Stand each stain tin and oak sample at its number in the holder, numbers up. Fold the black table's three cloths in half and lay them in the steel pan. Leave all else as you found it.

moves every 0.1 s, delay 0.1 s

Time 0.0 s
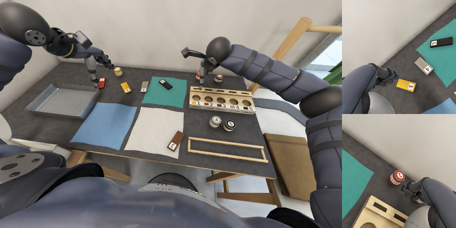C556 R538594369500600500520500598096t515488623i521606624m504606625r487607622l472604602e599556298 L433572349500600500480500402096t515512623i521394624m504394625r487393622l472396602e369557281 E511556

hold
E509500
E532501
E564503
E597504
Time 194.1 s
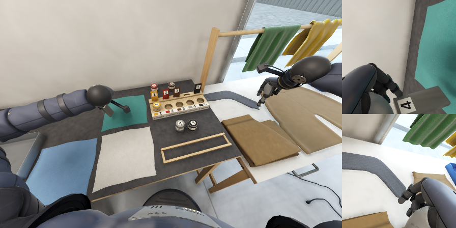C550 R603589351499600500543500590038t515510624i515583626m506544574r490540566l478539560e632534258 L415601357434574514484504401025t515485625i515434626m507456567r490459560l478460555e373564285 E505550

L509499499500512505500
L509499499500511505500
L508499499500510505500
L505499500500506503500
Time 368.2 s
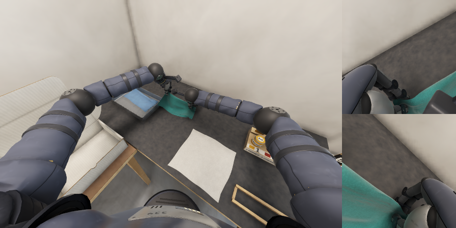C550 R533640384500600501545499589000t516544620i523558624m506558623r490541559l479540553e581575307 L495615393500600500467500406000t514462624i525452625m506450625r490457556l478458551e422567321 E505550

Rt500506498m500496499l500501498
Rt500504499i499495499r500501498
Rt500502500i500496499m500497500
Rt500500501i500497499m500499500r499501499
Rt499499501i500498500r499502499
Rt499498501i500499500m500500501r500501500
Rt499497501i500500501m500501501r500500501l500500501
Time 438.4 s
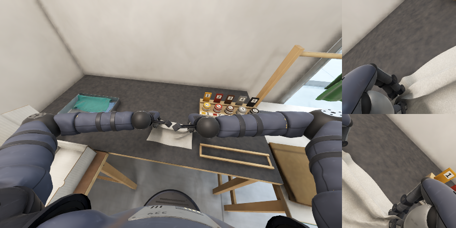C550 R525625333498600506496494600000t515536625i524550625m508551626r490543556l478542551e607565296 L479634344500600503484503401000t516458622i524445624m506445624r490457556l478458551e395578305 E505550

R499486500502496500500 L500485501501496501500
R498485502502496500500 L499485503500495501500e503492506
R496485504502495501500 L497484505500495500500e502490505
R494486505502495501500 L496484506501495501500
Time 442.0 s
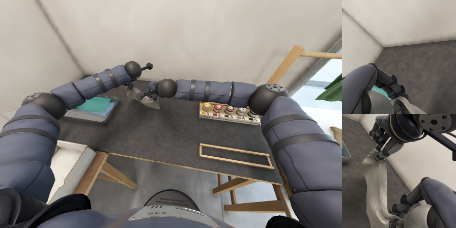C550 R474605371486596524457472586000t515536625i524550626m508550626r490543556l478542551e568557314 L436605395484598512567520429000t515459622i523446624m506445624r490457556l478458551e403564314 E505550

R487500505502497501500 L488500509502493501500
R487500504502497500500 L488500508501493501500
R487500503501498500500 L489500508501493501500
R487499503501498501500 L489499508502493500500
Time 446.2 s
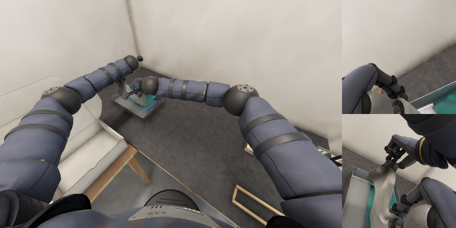C550 R454604377481594529448466578000t516536625i524551626m508550625r490543556l478542551e552559315 L420605406477597512586526456000t514459622i523447624m506445624r490457556l478458551e413563319 E505550

R501499499
R500500500500500500500
hold
hold
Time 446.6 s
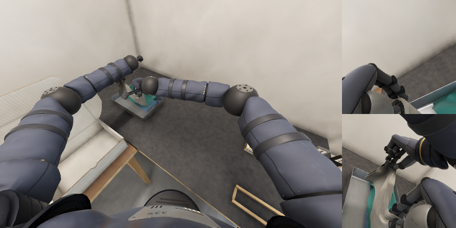C550 R454604377481594529448465578000t516536625i524551626m508550626r490543556l478542551e551559315 L420605406477597512586526456000t514459622i523447624m506445624r490457556l478458551e413563319 E505550

hold
hold
hold
R499505498500503500500 L500502500500500499500
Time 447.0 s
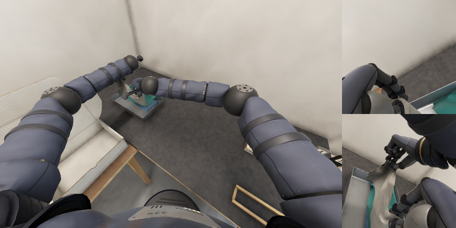C550 R454604378481594529448465578000t516536625i524551626m508550626r490543556l478542551e551559315 L420605406477597512586526456000t514459622i523447624m506445624r490457556l478458551e413563319 E505550

R498509498500507500500 L499504500499500498500
R497511498500508500500 L498504500498501497500
R496511498500508500500 L498504500498501496500
R497511498500509500500 L498504499499500497500
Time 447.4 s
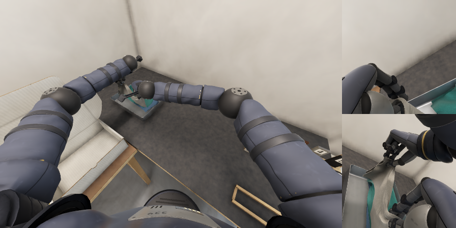C550 R453609377484594531457465583000t516536625i524551626m508550626r490543556l478542551e547562314 L419607406481598510586522455000t514459622i523447624m506445624r490457556l478458551e412564318 E505550

R497511498500509500500 L499504499499500497500
R497510498500509500500 L499504500499501497500
R496510498500508500500 L498504500499501497500
R497511498500508500500 L498504500498501497500
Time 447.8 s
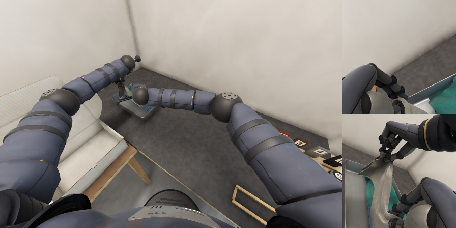C550 R451613377488594533468465588000t516536625i524551626m508550626r490543556l478542551e541565313 L419609406485599509587517454000t514459622i523447624m506445623r490457556l478458551e411564318 E505550

R497510499500508500500 L498504500498500497500
R499510501500507500500 L499507500499500498500
R502511502500505500500 L500511500
R504512503500505500500 L499512501500500499500
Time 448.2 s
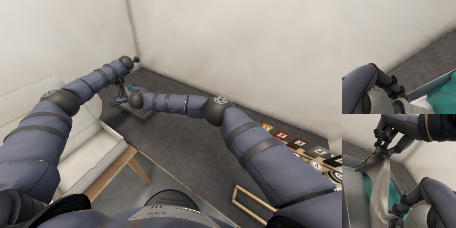C550 R451618377491594533478465591000t516536625i524550626m508550626r490543556l478542551e537568311 L418612406488599507587514453000t514459622i523447624m506445623r490457556l478458551e411566318 E505550

R504511503500504499500 L500512501
R502506502500502500500 L500507500499500499500
R501501500500501500500
hold
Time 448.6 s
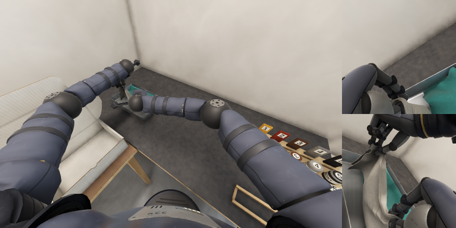C550 R452621378493594534481466592000t516536625i524550626m508550626r490543556l478542551e535570310 L418616406489599506587512453000t514459622i523447624m506445623r490457556l478458551e412567317 E505550

hold
R500500500
hold
hold
hold
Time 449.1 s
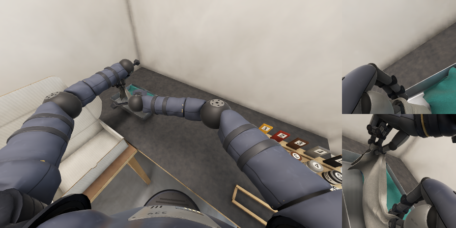C550 R452621378493594534481466592000t516536625i524550626m508550626r490543556l478542551e535570311 L418615406489599506587512453000t514459622i523447624m506445623r490457556l478458551e412567318 E505550

hold
R499497498500499500500 L500496500
R498494498 L500493500
R498492498500498500500 L500492500501500501500
R497492497 L500492500
R498492497500498500500 L500492500
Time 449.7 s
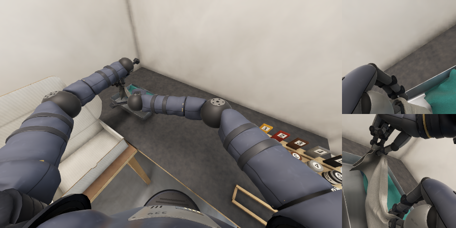C550 R451619377492594534479466592000t516536625i524550626m508550626r490543556l478542551e535568311 L418613406488599507587513453000t514459622i523447624m506445623r490457556l478458551e411566318 E505550

R497493497500498500500 L500492500
R498493497500498500500 L500492500
R498493497 L500492500500500501500
R499496499500499500500
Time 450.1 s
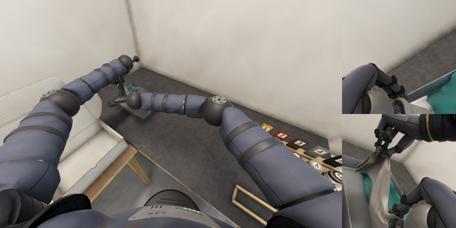C550 R450615376491594533477465591000t516536625i524550626m508550626r490543556l478542551e536566312 L418609406488599507587513453000t514459622i523447624m506445623r490457556l478458551e411565318 E505550

R500499499
hold
hold
hold
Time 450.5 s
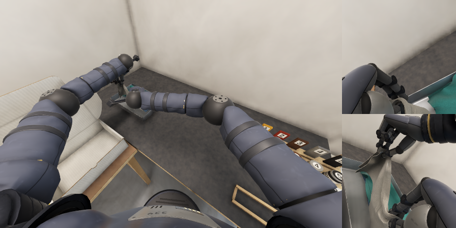C550 R450615376491594533476465591000t516536625i524550626m508550626r490543556l478542551e536566312 L418609406487599507587514453000t514459622i523447624m506445623r490457556l478458551e411565318 E505550

hold
hold
hold
hold
R498499497 L500497499
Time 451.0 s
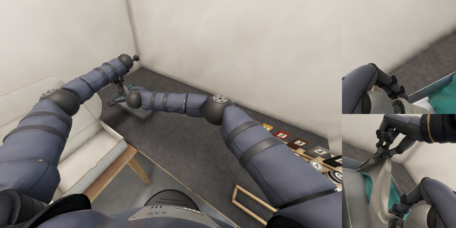C550 R450615376491594533476465591000t516536625i524550626m508550626r490543556l478542551e536566312 L418609406488599507587514453000t514459622i523447624m506445623r490457556l478458551e411565318 E505550

R496498495500499500500 L500495499
R495498494 L500495499
R497499495499499500500 L500497499500499499500
R499503497 L499502499
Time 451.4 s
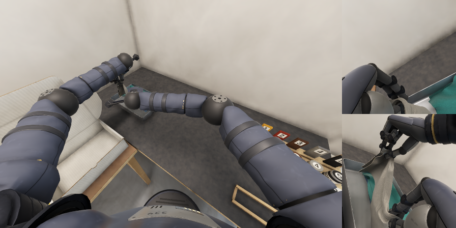C550 R448614374491594533475466591000t516536625i524551626m508550626r490543556l478542551e536566312 L418607406488599507587514453000t514459622i523447624m506445623r490457556l478458551e411564318 E505550

R502507500 L499506500
R505507505 L499507501
R509504510500502500500 L500506501
R511502512 L501506502500501501500
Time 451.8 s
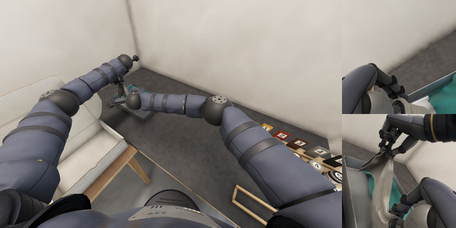C550 R450616376491594533476466591000t516536625i524550626m508550626r490543556l478542551e536567311 L418610406488599507587513453000t514459622i523447624m506445623r490457556l478458551e411565317 E505550

R512502513500502500500 L502507503500502500500
R512504515500503499500 L503508505500503499500
R512507515 L504511507499504499500
R512511515500502500500 L506515509499506499500e507502502
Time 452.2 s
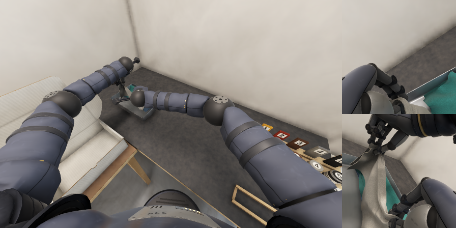C550 R455618382493594533479466592000t516536625i524550626m508550626r490543556l478542551e537567312 L419614408489599506585513449000t514459622i523447624m506445623r490457556l478458551e413567318 E505550

R513513515 L507517509500508499500
R507509509501501500500 L504510506
R502503503501501500500 L501504502500502500500
hold
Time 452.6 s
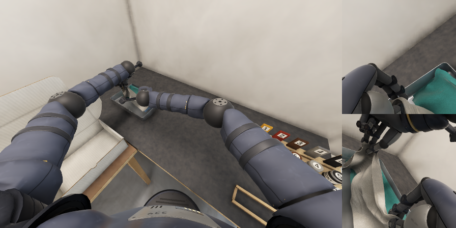C550 R458622386493594533481466592000t516536625i524550626m508550626r490543556l478542551e537569311 L421619411490599507581512443000t514459622i523447624m506445623r490457556l478458551e414568318 E505550

hold
hold
hold
hold
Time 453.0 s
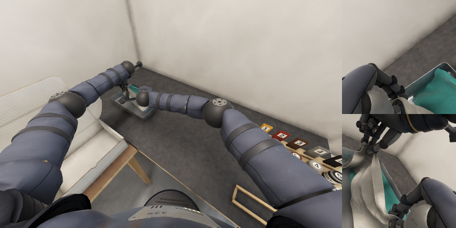C550 R458622386493594534481466592000t516536625i524550626m508550626r490543556l478542551e537569311 L421619411490599507581512443000t514459622i523447624m506446623r490457556l478458551e414568318 E505550

hold
R499500501 L500496500502501503500
R499500502501499501500 L499493501504502505500
R498500502502498501500 L498493502504503506500
R498500503503498501500 L498493502504503506500
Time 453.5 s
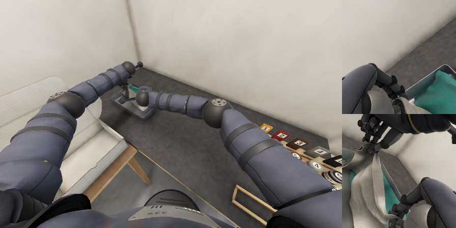C550 R458622387492594534480465592000t516536625i524550626m508550626r490543556l478542551e537570311 L420617412486598511579518442000t514459622i523447624m506445623r490457556l478458551e413568318 E505550

R497501504 L498495503504503506500
R498501504502499500500 L496498504505503506500
R497500504503499501500 L496500504505503506500
R497500504 L496500504505503506500
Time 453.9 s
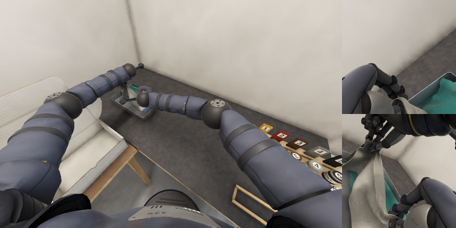C550 R456623389491592538479461590000t516536625i524550626m508550626r490543556l478542551e536570311 L419615413477596518574529440000t514459622i523447624m506445623r490457556l478458551e411568317 E505550

R499500503501499500500
L499499500501501501500
L500499500
hold
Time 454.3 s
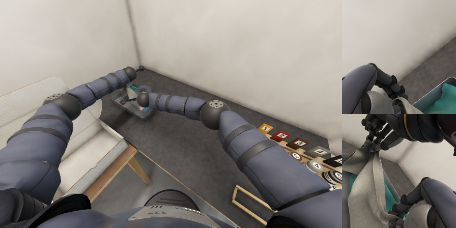C550 R456623390490592539478460589000t516536625i524550626m508550626r490543556l478542551e535571310 L418615414474594522571534439000t514459622i523447624m506445623r490457556l478458551e411569317 E505550

hold
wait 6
R500497496 L499497494499496498500
R500494492499501500500 L498493488497492496500
R501492490498501499500e505499502 L498491486496491496500
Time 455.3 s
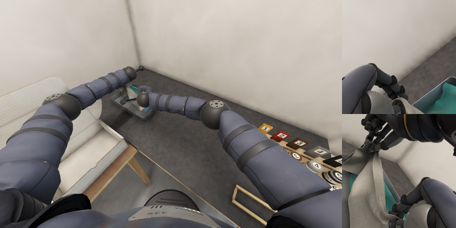C550 R456622389490592539478460589000t516536625i524550626m508550626r490543556l478542551e536570311 L418614413475595520574532442000t514459622i523447624m506445623r490457556l478458551e410568316 E505550

R502493490498500499500 L499492487496491495500
R502495491498500499500 L499496488497491495500
R501496492498500499500 L498500489497492494500
R501497491497500500500 L498502490496493494500
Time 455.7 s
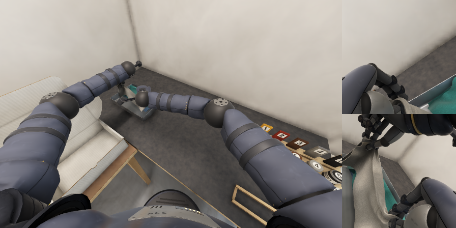C550 R456619385492593536478463590000t516536625i524550626m508550626r490543556l478542551e538569312 L417612407480597512584524451000t514459622i523447624m506445623r490457556l478458551e409567317 E505550

R501497491497500500500 L498502491496494495500
L500505494498496497500
R501500498 L500508498
R501502499 L500510500e501499501
